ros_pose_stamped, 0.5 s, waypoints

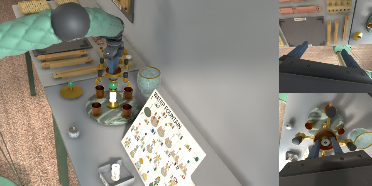R 733 78 234, 0 0 -100, 50 86 0, 38. L 519 636 477, 0 0 -100, 0 -100 0, 110. Base. Camera 631 -1426 1185, 12 80 -58, 99 -11 5
right_pose: {position: {x: 0.7330, y: 0.0783, z: 0.2342}, orientation: {x: -0.261, y: -0.965, z: -0.001, w: 0.001}}
right_gripper: {position: 0.0378}
left_pose: {position: {x: 0.5186, y: 0.6359, z: 0.4774}, orientation: {x: 1.000, y: 0.000, z: -0.001, w: 0.000}}
left_gripper: {position: 0.1100}
base: {forward: 0.0000, left: 0.0000, turn_left: 0.000}

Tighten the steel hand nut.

right_pose: {position: {x: 0.7330, y: 0.0789, z: 0.2337}, orientation: {x: 0.289, y: -0.957, z: 0.002, w: 0.000}}
left_pose: {position: {x: 0.5184, y: 0.6363, z: 0.4771}, orientation: {x: 1.000, y: 0.000, z: -0.001, w: 0.001}}
